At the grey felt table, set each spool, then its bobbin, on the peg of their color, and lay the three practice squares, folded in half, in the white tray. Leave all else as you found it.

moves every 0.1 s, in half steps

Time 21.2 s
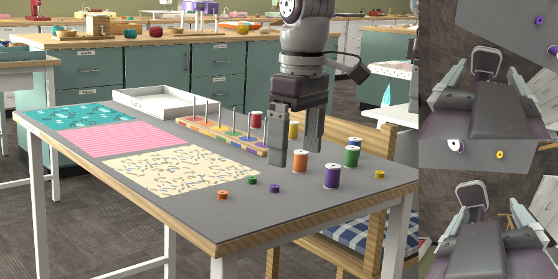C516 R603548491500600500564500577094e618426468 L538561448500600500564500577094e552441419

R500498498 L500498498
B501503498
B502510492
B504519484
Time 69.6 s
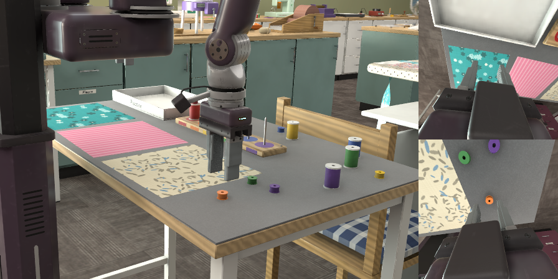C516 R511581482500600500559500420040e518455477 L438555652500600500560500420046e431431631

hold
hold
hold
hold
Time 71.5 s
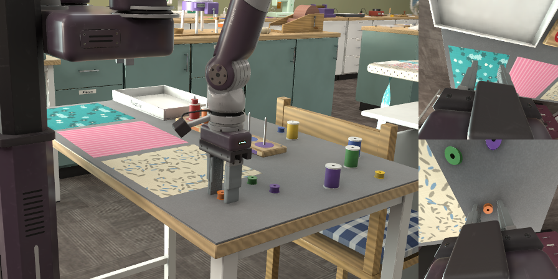C516 R511591481500600500559500420040e520465475 L438555652500600500560500420046e431431631

R498500500
hold
R500498500500500500497
hold
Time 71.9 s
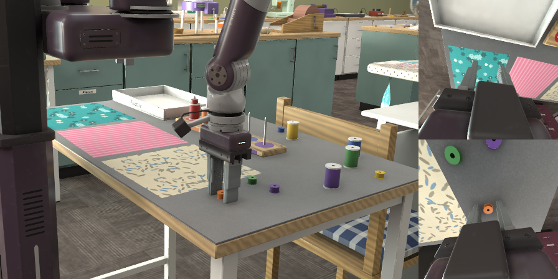C516 R511591481500600500559500420037e520465475 L438555652500600500560500420046e431431631

R498498500500500500497
hold
R498500500500500500497
hold
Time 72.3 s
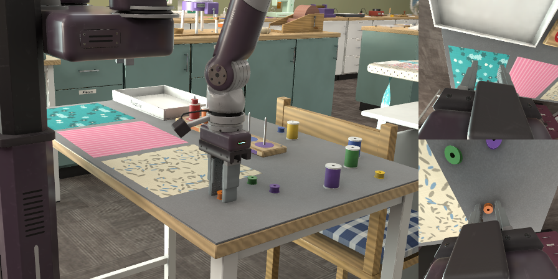C516 R511591481500600500559500420031e520465475 L438555652500600500560500420046e431431631

R500498500500500500497
hold
R500498500500500498497
R498500500
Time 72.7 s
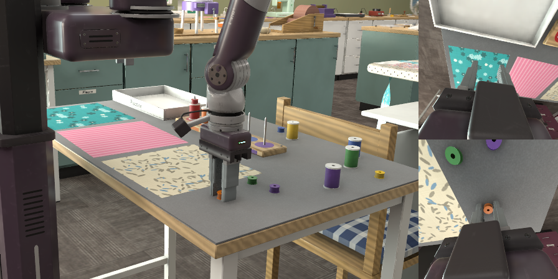C516 R511591481500600500559499420025e520465475 L438555652500600500560500420046e431431631

R498500500500500500497
hold
R500498498500500500497
hold
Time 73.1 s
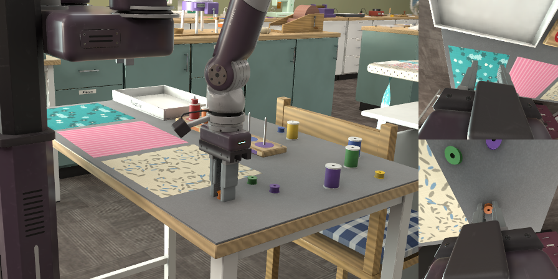C516 R511591481500600500559499420020e520465475 L438555652500600500560500420046e431431631

R498498500500500500497
hold
hold
R500500500
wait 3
R498484500
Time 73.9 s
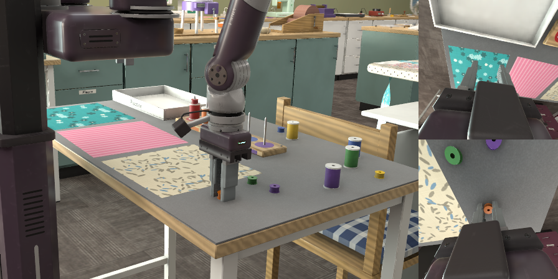C516 R511591481500600500559500420020e520465475 L438555652500600500560500420046e431431631

R500468500
R505450507
R510438519
R523442536
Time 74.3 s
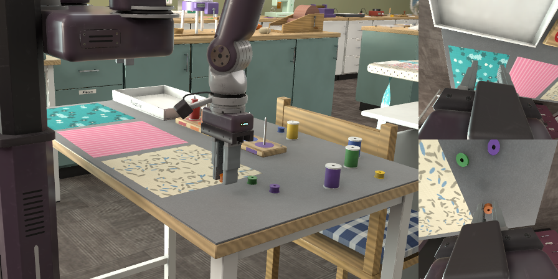C516 R512583482500600499559499420020e519455479 L438555652500600500560500420046e431431631

R535454553
R543464563
R544470567
R542474569
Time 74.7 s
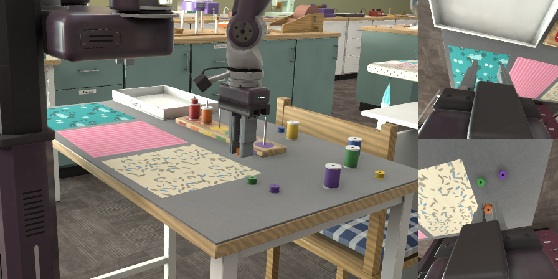C516 R520574494500600499559499420020e522446496 L438555652500600500560500420046e431431631

R539476572
R530476576e509478570 Le500500498
R523478581e517480571 Le501500496
R512484583
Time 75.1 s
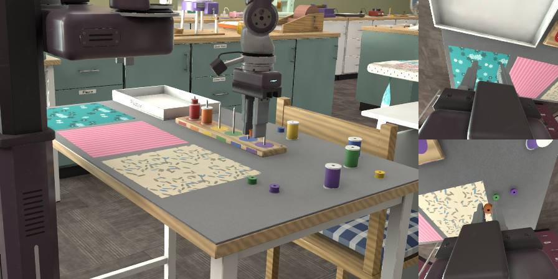C516 R527569510500600499559499420020e524441512 L438555652500600500560500420046e431431631

R504488583
R493490585
R487490585
R483492584
